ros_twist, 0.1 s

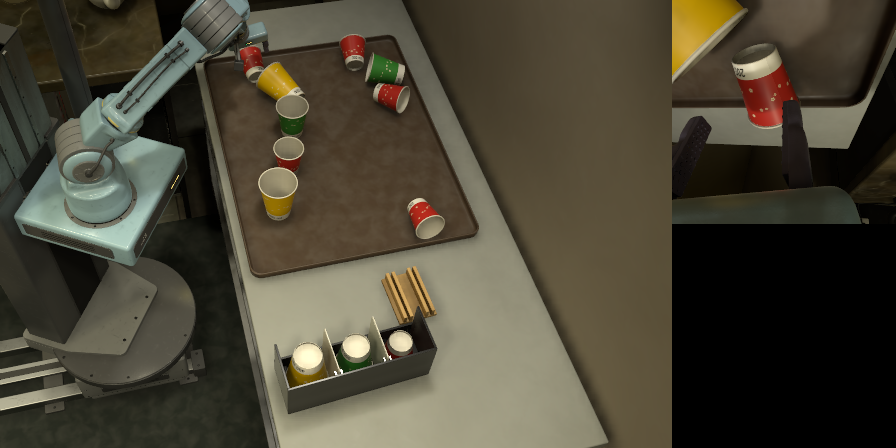R 223 501 933, 1 22 -98, -80 -58 -14, 64. Base. Camera 831 -904 2335, -12 56 -82, 96 29 5

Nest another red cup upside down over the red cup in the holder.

twist: {linear: {x: -0.003, y: 0.022, z: -0.164}, angular: {x: -0.02, y: 0.08, z: 0.00}}
gripper: {position: 0.064}
cmd_vel: {linear: {x: 0.000, y: 0.000}, angular: {z: 0.00}}
